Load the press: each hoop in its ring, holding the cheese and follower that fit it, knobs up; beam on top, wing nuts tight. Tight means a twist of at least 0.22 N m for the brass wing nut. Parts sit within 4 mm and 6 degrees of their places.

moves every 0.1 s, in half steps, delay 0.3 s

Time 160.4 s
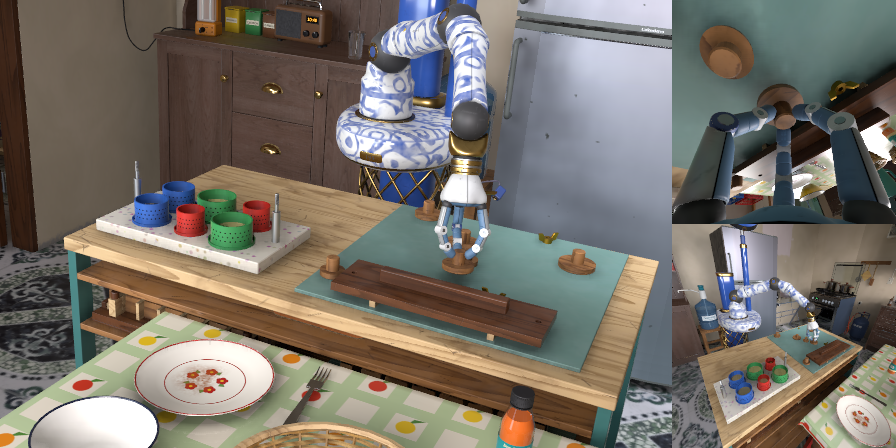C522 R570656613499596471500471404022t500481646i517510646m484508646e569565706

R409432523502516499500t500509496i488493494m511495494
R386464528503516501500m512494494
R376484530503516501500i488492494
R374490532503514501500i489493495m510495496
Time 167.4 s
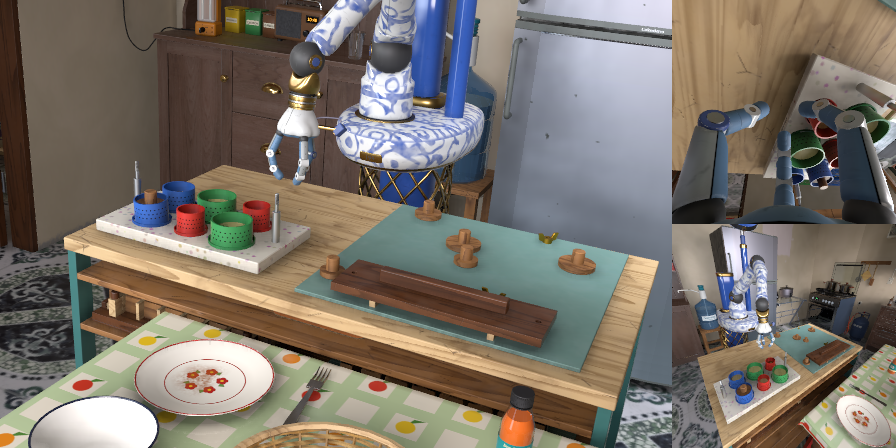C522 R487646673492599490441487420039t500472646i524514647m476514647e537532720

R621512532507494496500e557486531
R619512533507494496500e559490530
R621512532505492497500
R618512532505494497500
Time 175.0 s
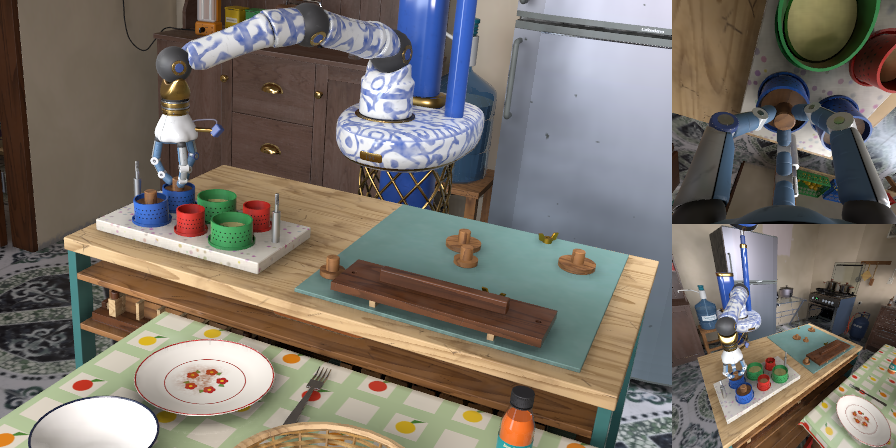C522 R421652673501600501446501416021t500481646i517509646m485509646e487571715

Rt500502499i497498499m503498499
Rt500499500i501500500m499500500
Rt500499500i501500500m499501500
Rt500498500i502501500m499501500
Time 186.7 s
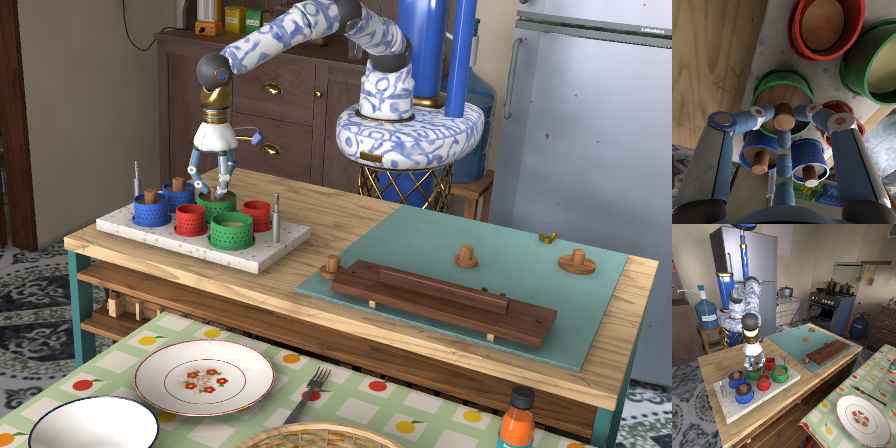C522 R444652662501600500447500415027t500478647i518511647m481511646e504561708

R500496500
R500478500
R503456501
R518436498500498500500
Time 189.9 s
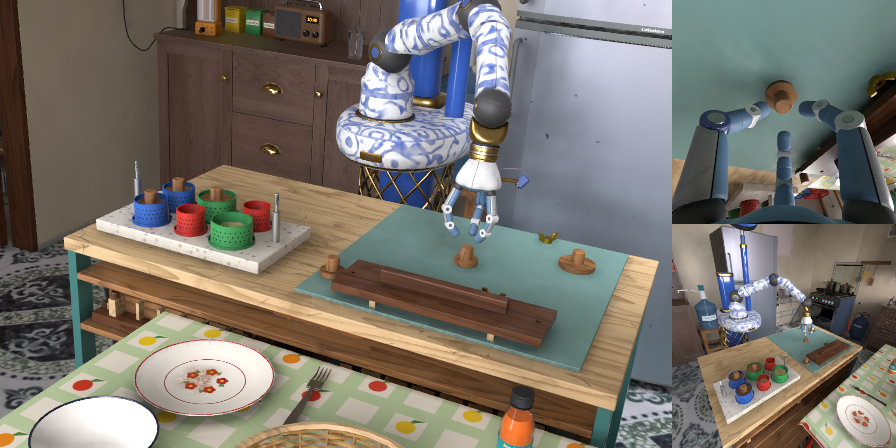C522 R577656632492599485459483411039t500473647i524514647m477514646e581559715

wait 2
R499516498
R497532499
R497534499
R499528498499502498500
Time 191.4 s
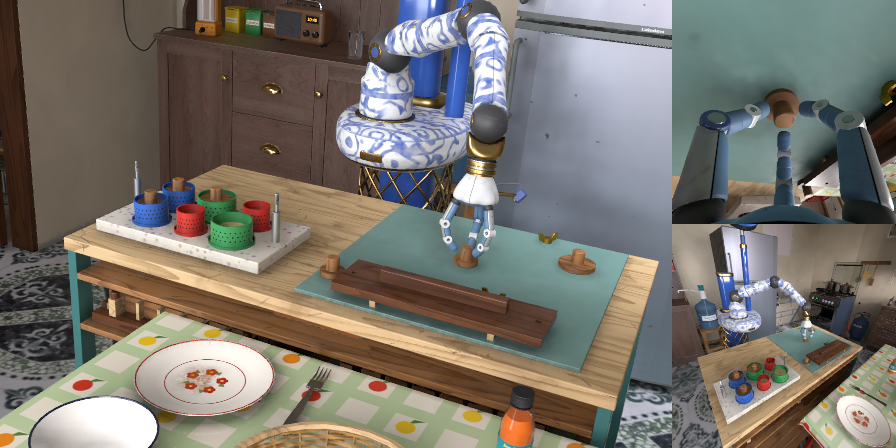C522 R577663631493599484458483411038t500473647i524514647m477514646e581563713

Rt500505500i495497500m504498500
Rt500501500i499500500m504497500
Rt500501499i499499499m500499500
Rt500505498i494496497m504497498
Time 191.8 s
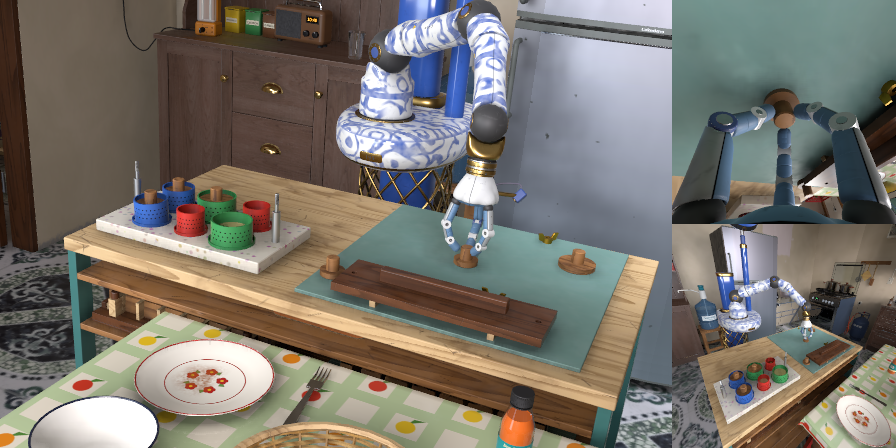C522 R577663631493598484458483411026t500480647i518511647m482511646e581563713

Rt500509496i489493494m508495495
R497490502i490494496
R489470502m508496496
R469456501t500507497
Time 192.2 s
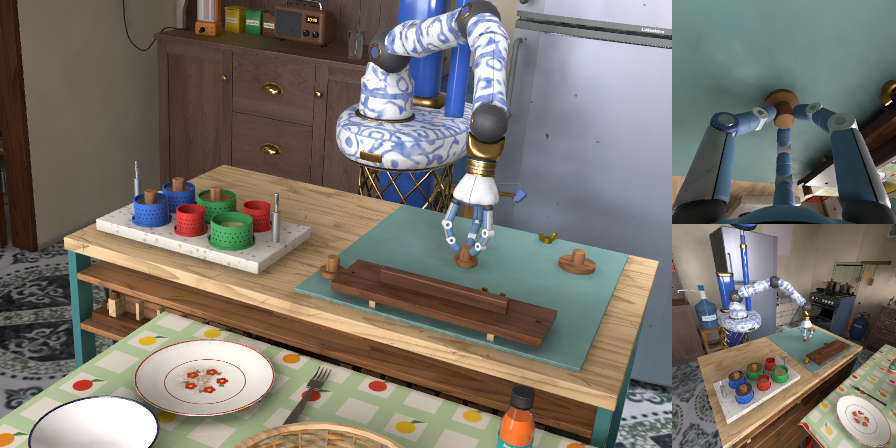C522 R577663631493598484458483411023t500481647i517510647m483510646e581563713

R442454503500502500500e480466506
R417456505500504500500
R396458507501504502500
R386462509501504502500
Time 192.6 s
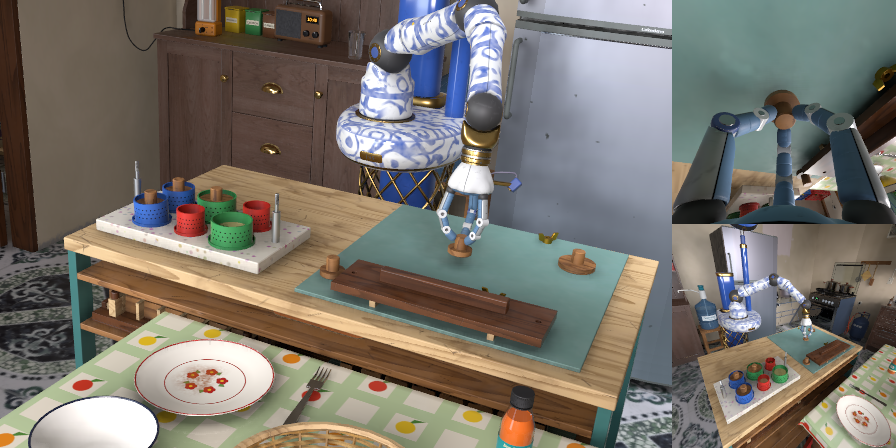C522 R572656631493598484458482411022t500482646i517510647m484510646e579559714

R383464509500504500500
R385466508502504499500
R383466509502504499500e447480492
R383464509501506502500
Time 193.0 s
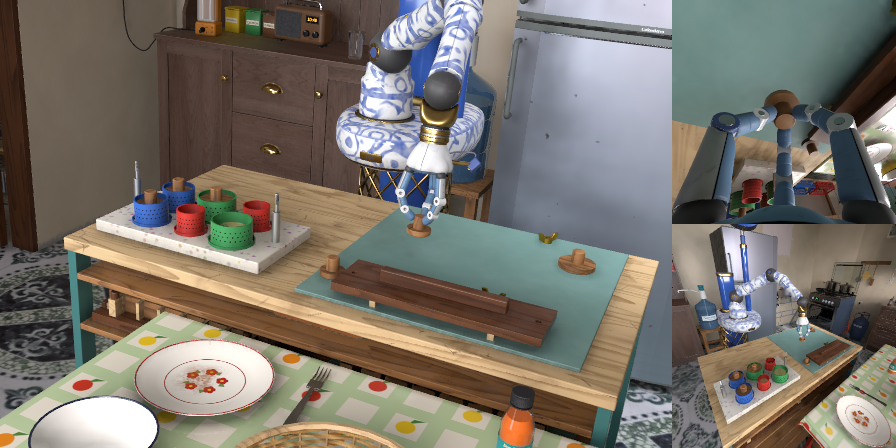C522 R548648633492598484455482413021t500482646i517510647m484510646e570550714

R385464508
R382464507500504500500
R382464507500506500500
R385464508
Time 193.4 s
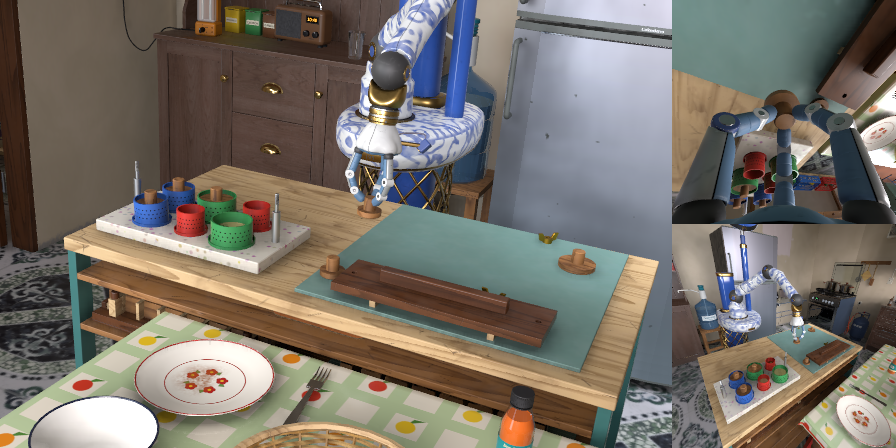C522 R523640635492599485452483414021t500482646i517510647m484510646e558545712

R385464508500504500500
R383464509500506500500e438510491
R383466509e437516492
R385466508498504501500e430520492
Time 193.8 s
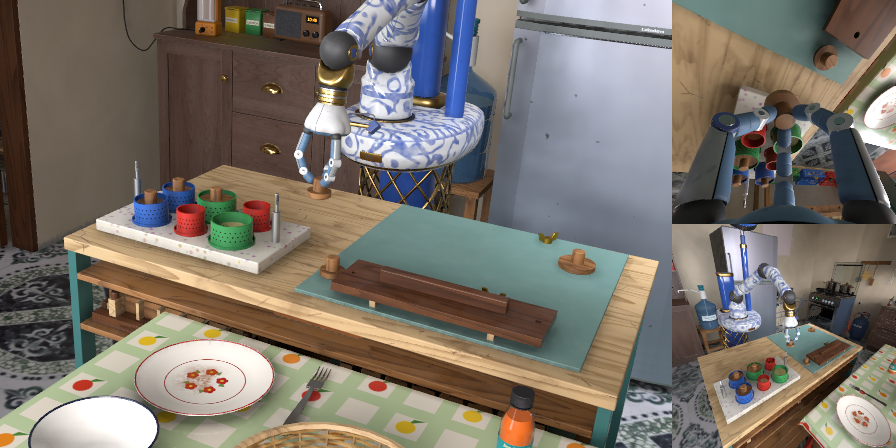C522 R497632636492599485449483416021t500482646i517510647m484510646e544543711

R382466507498506501500
R382466507
R382466507500504500500i491493495
R387476508500504500500
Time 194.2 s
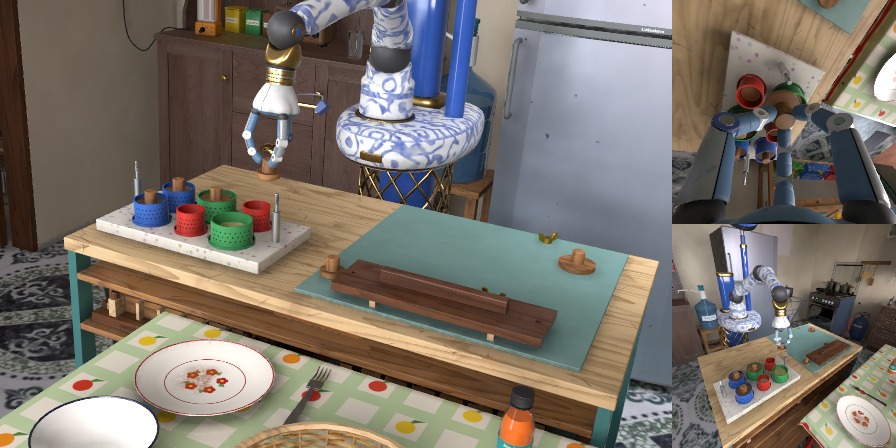C522 R471624638491599485446483418021t500482646i517510647m484510646e529546709

R396496507498504501500t500508496i489492494m509496496
R410518505498504501500t500510496i488492494m511495496
R441556501498504501500i488492493m511495495
R470586498498504501500
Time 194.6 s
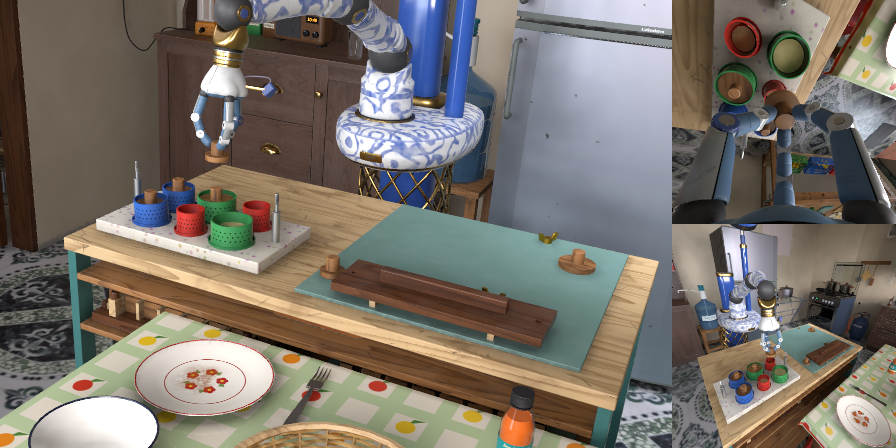C522 R445618640491599486443483419021t500482646i517510647m484510646e508556709

R491586497i487492493m511494495
R497572499498502501500
R500552500
R502536499
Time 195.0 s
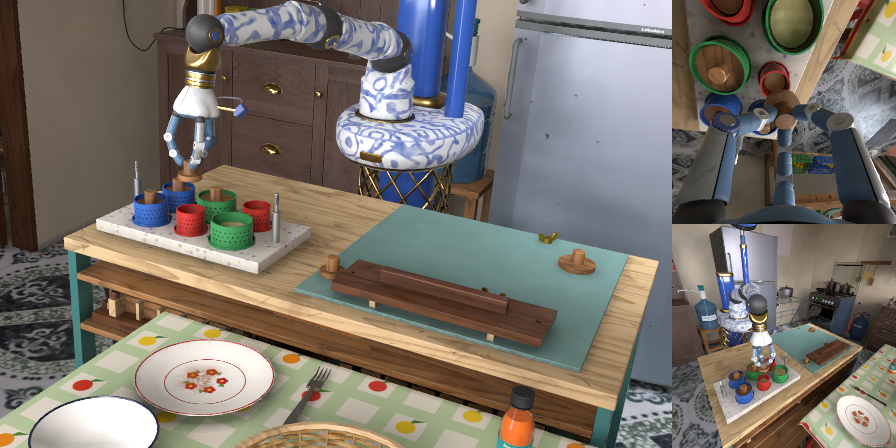C522 R434632640490599486441483421021t500482646i517509646m484510646e494571710

R502520499t500508497i489493495m509495496
R500506500t500507497i491494496m507497497
hold
hold
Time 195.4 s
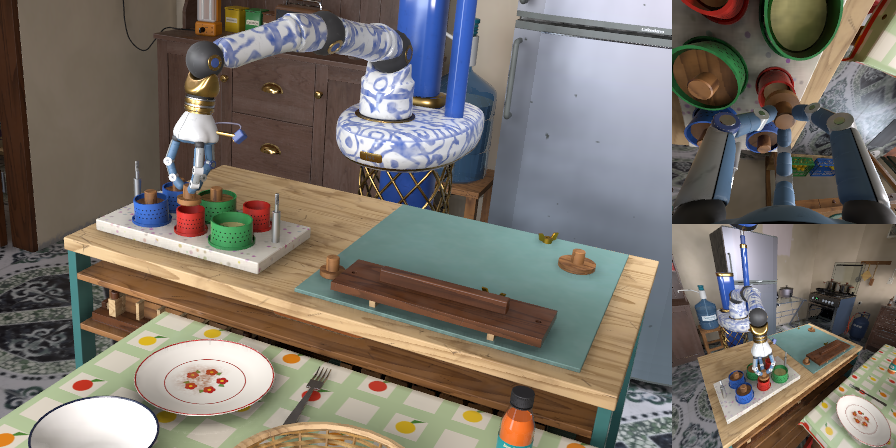C522 R434643640490598486440483422021t500482646i516509646m484510646e495574708

Rm507496497
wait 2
R501508502503500498500
R501516504506500494500
R501522504504500492500
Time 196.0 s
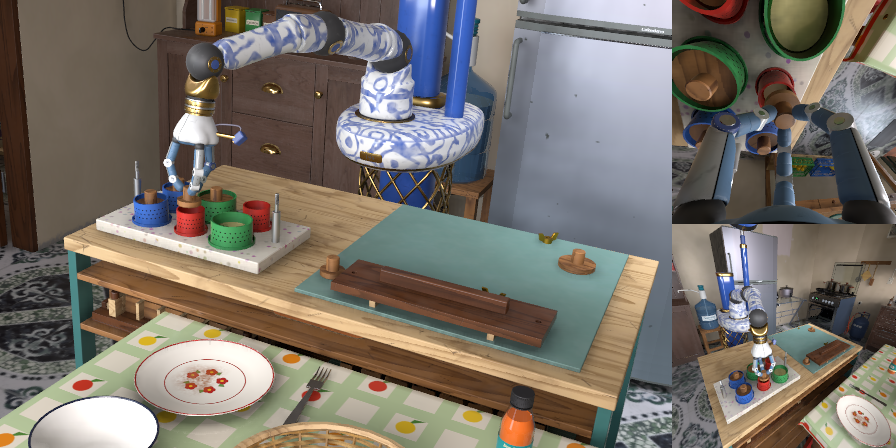C522 R434643640490598486441482422021t500482647i517510647m484510646e496574708

R499526503
R500526500
R498522501
R498514501
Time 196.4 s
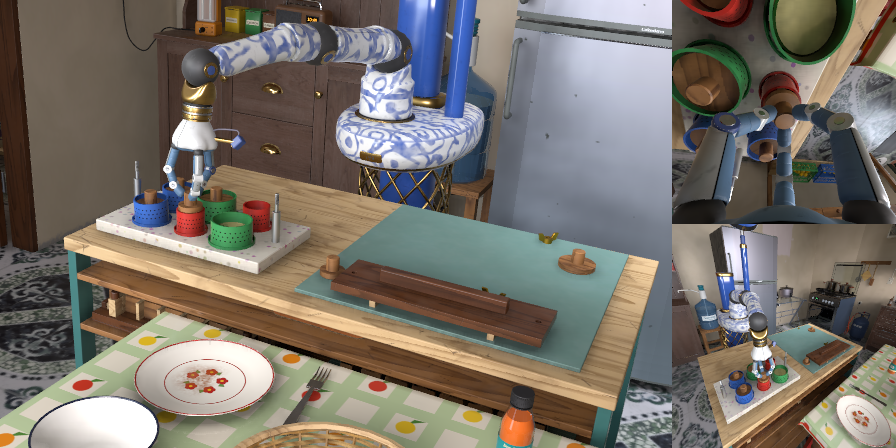C522 R434647641494599489440487421021t500482647i517510647m484510646e492580709

hold
hold
Rt500505498i493496497m505497498
R500500500502500499500t500502499i498499499m502499499
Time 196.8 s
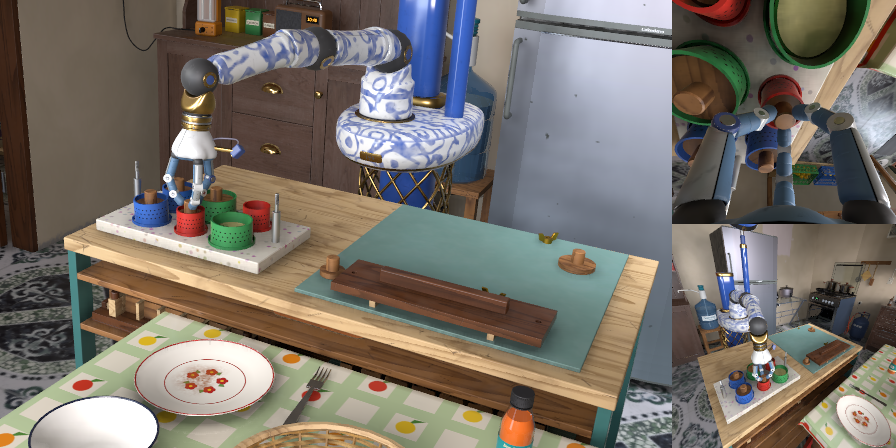C522 R434651641494599489440487421021t500482647i517510647m484510646e491582709

Rt500499500i501500500m499500500
Rt500499500i501501500m499501500
Rt500498500i501501500m498501500
Rt500498500i502501500m498501500
Rt500494500i505503500m495503500
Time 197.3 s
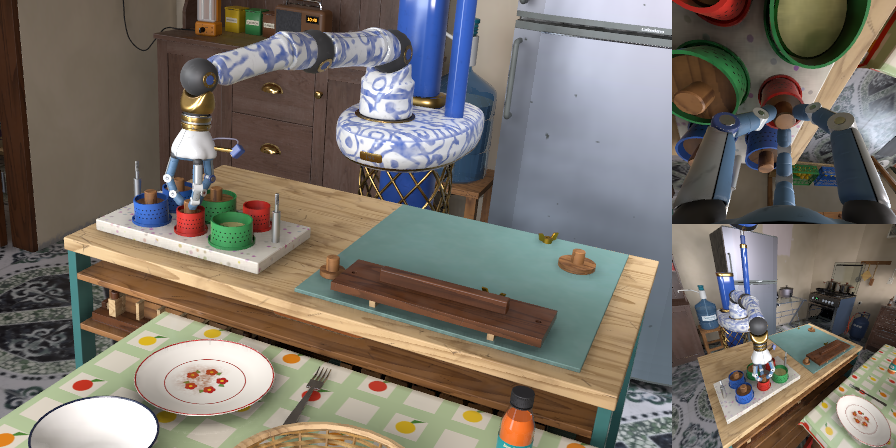C522 R434651641494599489440488421023t500481647i518510647m483510646e490584709

Rt500493500i506503500m494503500
Ri504502500
hold
hold
hold
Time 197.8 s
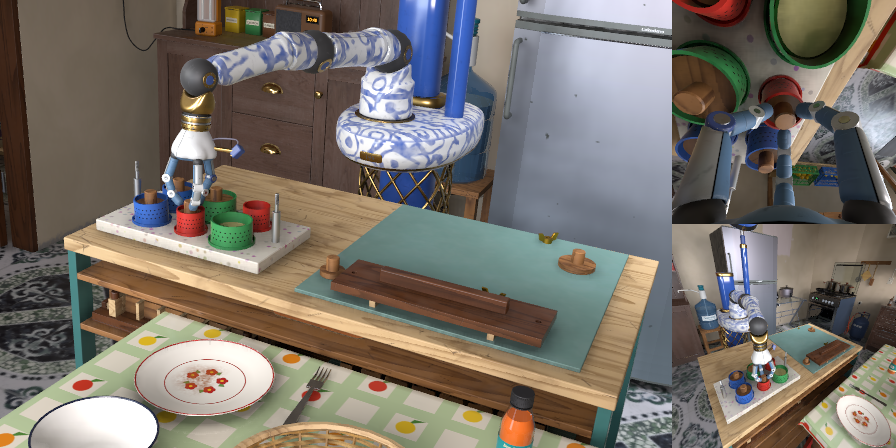C522 R434651641494599489440488421034t500475647i522513647m479512646e490584709

R501496502
R501476502
R504454499
R516434499500498500500
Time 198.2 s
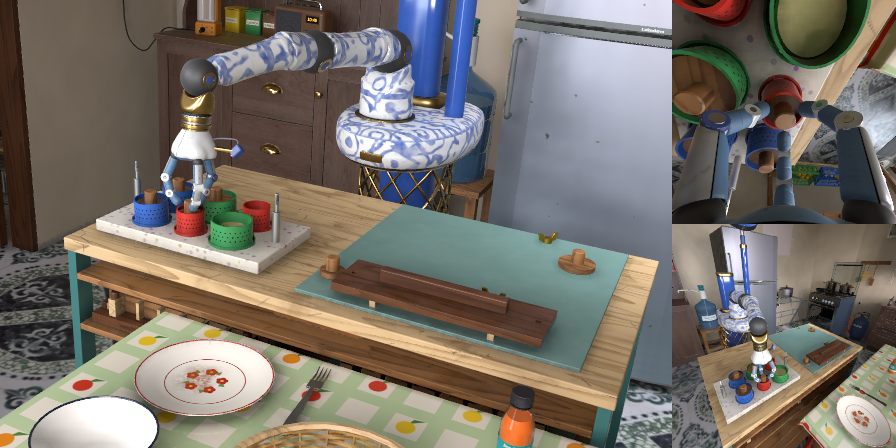C522 R434651641494599489440488421039t500473647i524514647m476514646e490584709

R537426497499494498500
R573440497499492498500e581404484
R604464497499492498500e609400482
R621484498501492497500
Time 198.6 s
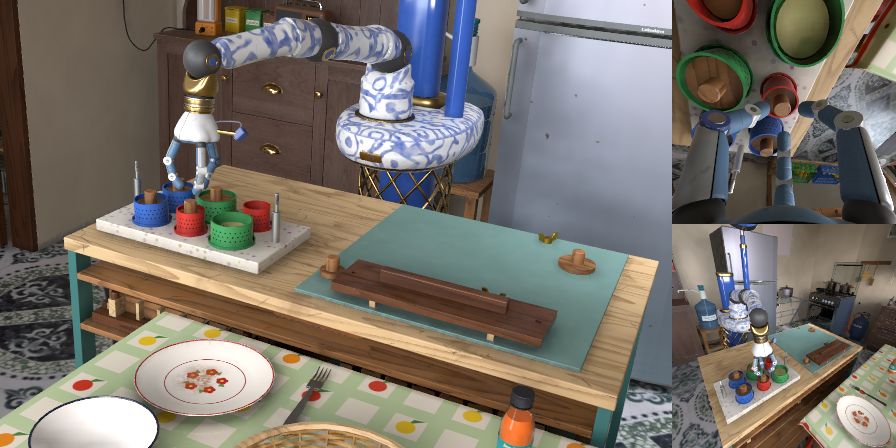C522 R436640641495599489441488420039t500473647i524514647m476514646e492578709

R624500498501490497500
R625506496501490497500
R626506497502492499500
R626506497502492499500
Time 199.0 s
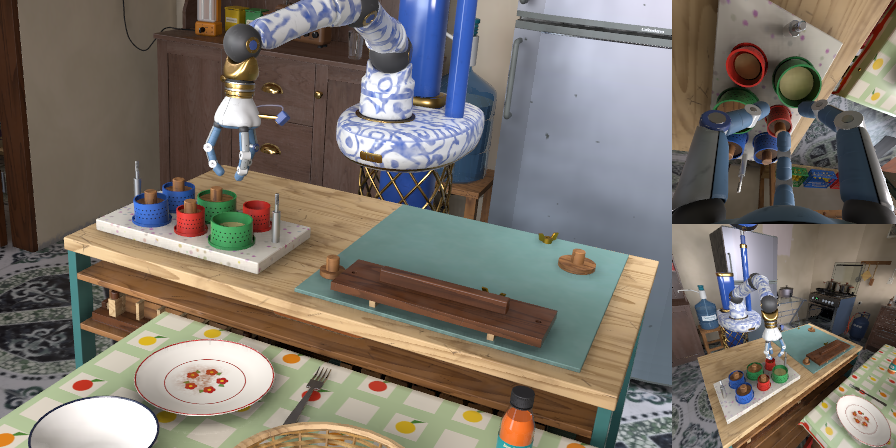C522 R460634640497599487446487417039t500473647i524514647m476514646e513557707

R625506496501490497500
R624506494499490496500e569478514
R623506497501490497500
R625504496501490497500
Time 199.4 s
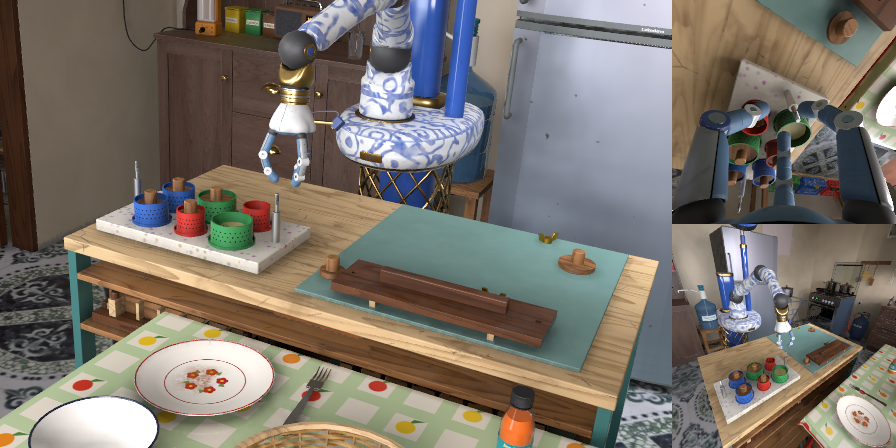C522 R488635639498599487452488413039t500473647i524514647m476514646e531546709

R623504497501492497500
R622506495498492497500
R624506494498490497500
R624504494499490498500
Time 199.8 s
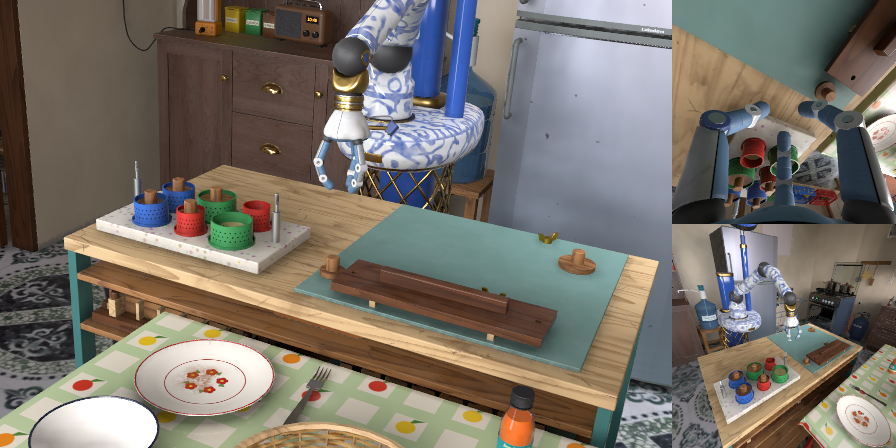C522 R515636638501599486459488410039t500473647i524514647m476514646e546541713

R624504494499490498500e558506514
R623506497499492498500e557510513
R623506497498492497500e551512511
R622506495498490497500
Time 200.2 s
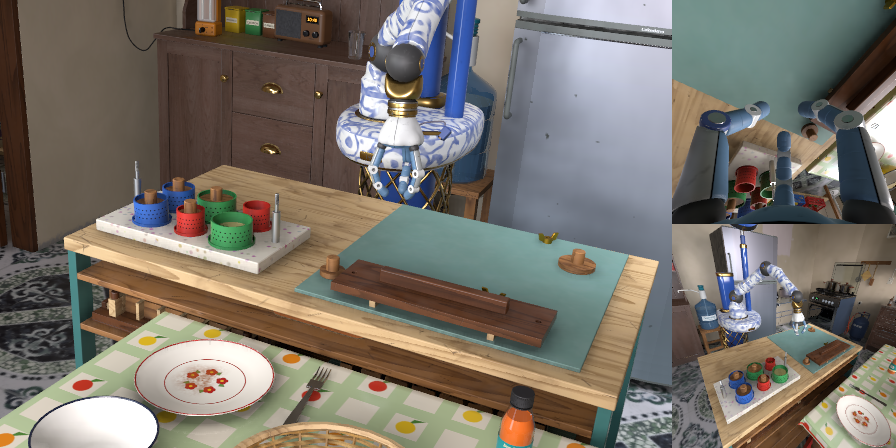C522 R543638637503599485465487407039t500473647i524514647m476514646e557540717

R624506494499490498500
R625506496499490498500
R623506497498490497500
R622504495498492497500
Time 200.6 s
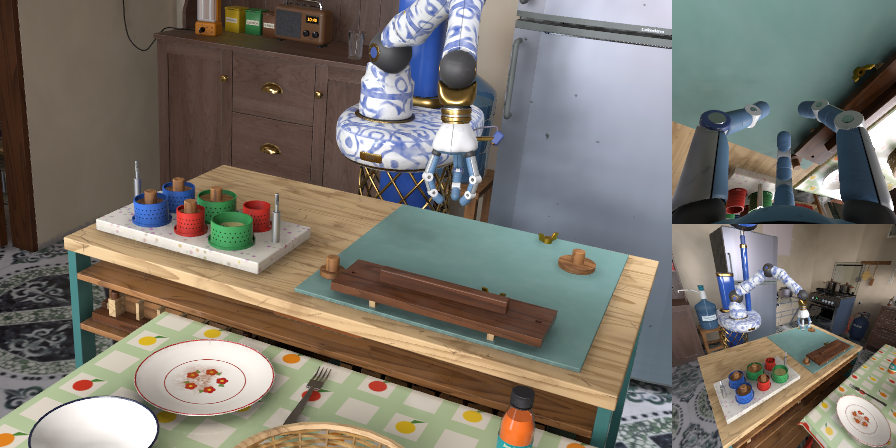C522 R571639636506599484471487405039t500473647i524514647m476514646e570542719

R624504494498492497500
R625506496498490497500e546546500
R622508495496490498500
R615516495496490498500
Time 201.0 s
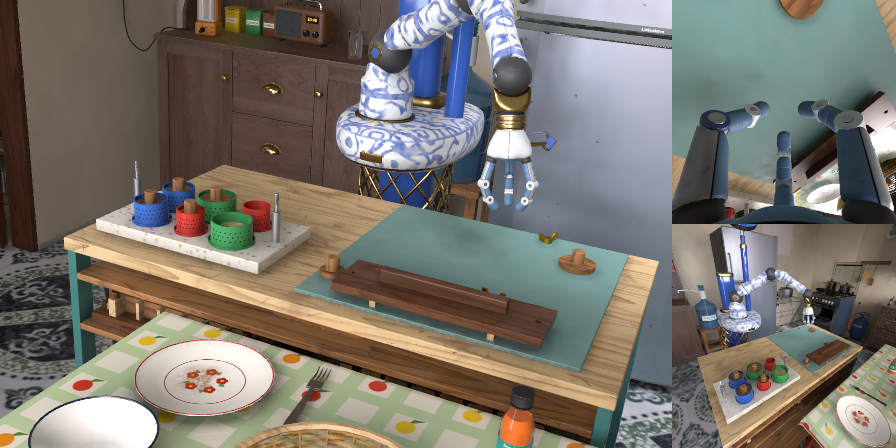C522 R598640635508598484478486404039t500473647i524514647m476514646e579549720

R603528496498492497500
R576544495498494497500
R548554496498494497500
R525548498
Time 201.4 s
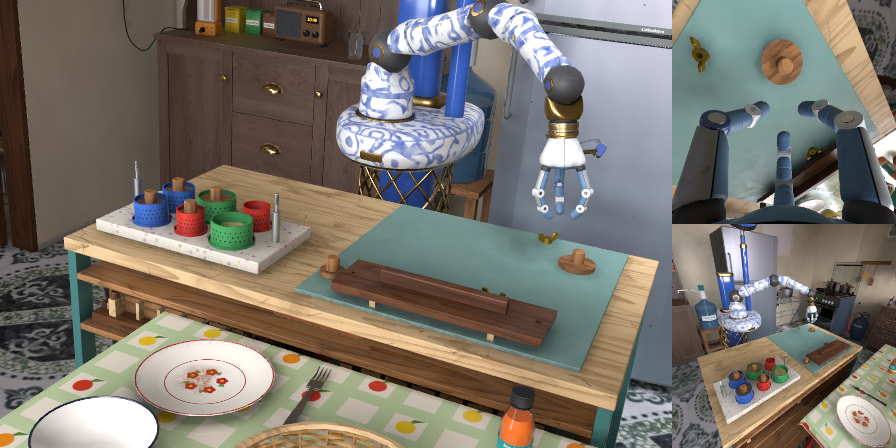C522 R625643635510598483485485402039t500473647i524514647m476514646e589561719

R509536499499498498500
R502520499
R499508498
hold
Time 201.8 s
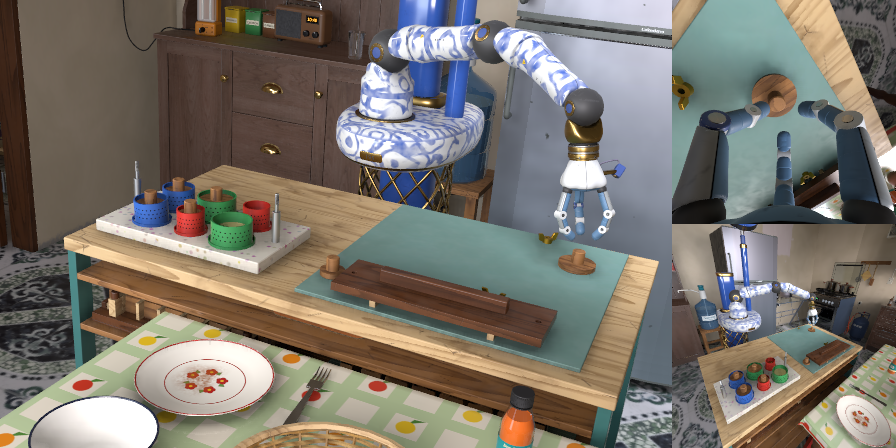C522 R635654634512598483488484402039t500473647i524514647m476514646e591574716

hold
R500500500
hold
hold
hold
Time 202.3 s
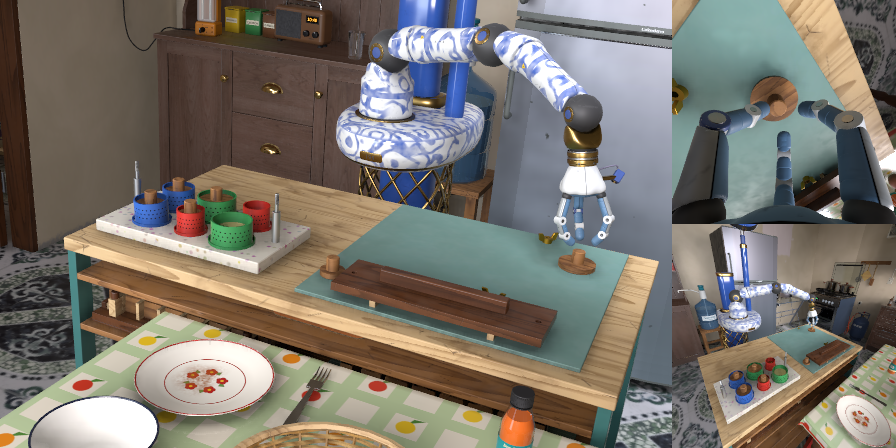C522 R635656634512598483488484402039t500473647i524514647m476514646e592575716

R498518504
R496536508497500499500
R498538504
R499530503
R500518500
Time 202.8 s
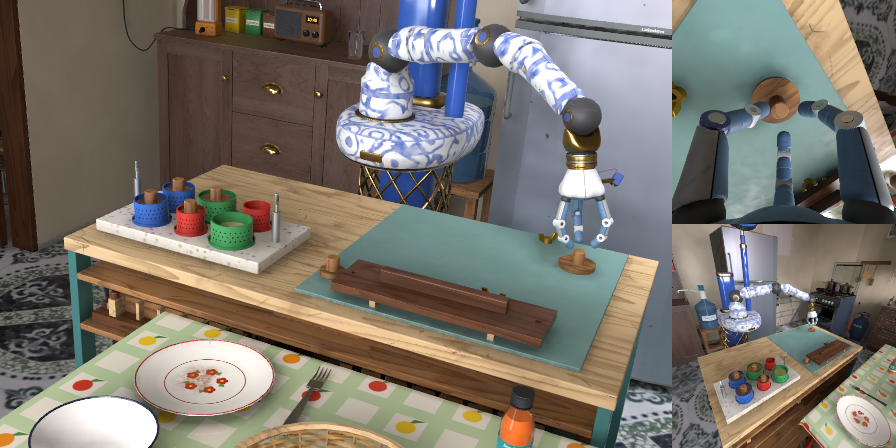C522 R634659634512598482488484402039t500473647i524514647m476514646e592576716

hold
hold
hold
Rt500506500i495497500m504498501
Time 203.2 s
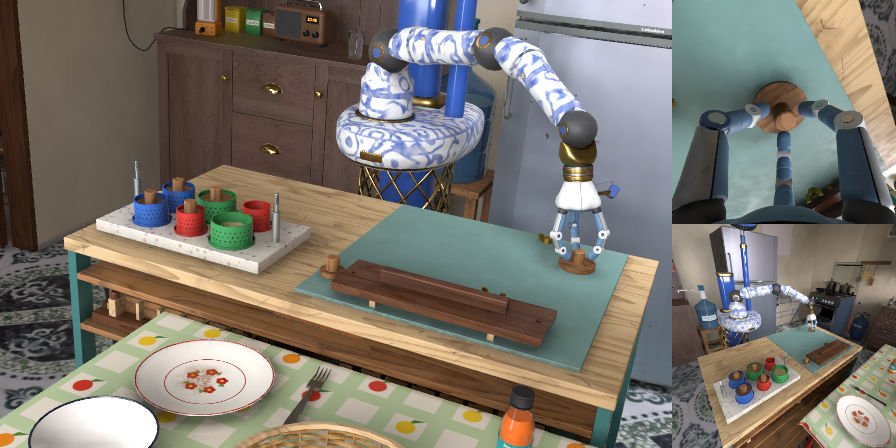C522 R634664635512597481488483402039t500473647i524514647m476514646e593578716

hold
Rt500506500i495497500m504498500
Rt500506500i495497500m505497500
Rt500506500i495497500m505497500
Rt500501500i497499500m505497500
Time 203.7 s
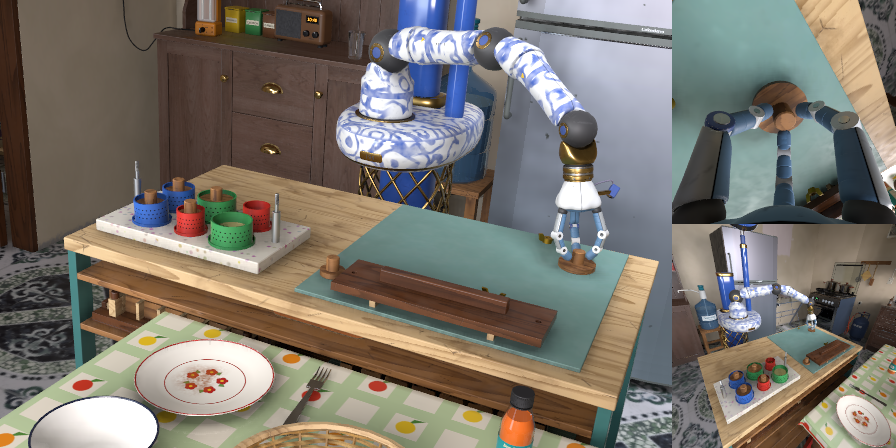C522 R634664635513597481488483402031t500478647i520511647m479512647e593578716

Ri499500499m505497499
Rt500504498i495496497m504498498
Rt500509496i490494495m507496496
Rt500511496i488493495m509495495
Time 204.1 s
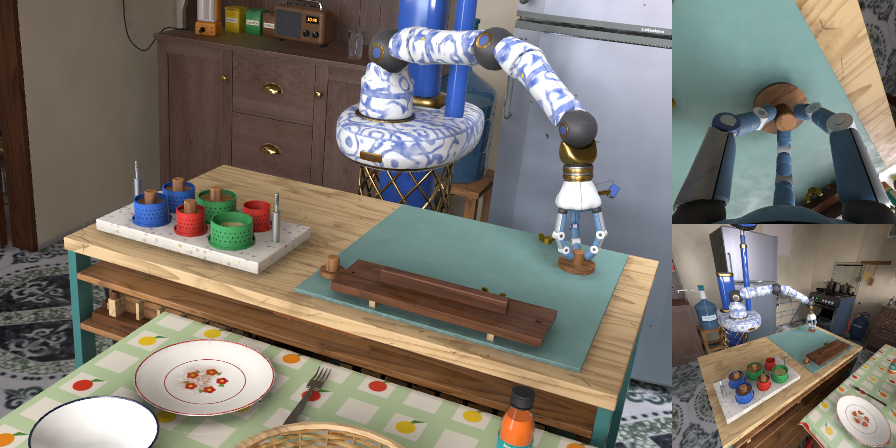C522 R634664635513597481488483402024t500481647i518511648m483510647e593578716

R496490501
R486470500t500508497i490493495
R464458500t500508497
R432458500500502500500
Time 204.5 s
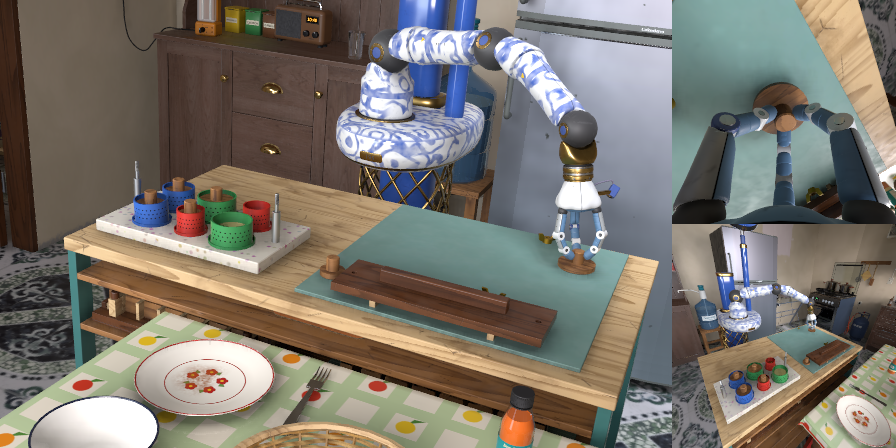C522 R634664635512597482488483402022t500482647i517510647m484509647e593578716

R405462499500506500500e475430510
R385468498501506502500t500510496i489492495m510494495e467436505
R375474497501506502500i488492494m511494494e457440500
R374476498501506502500t500512495i487491493m512493494e452446496
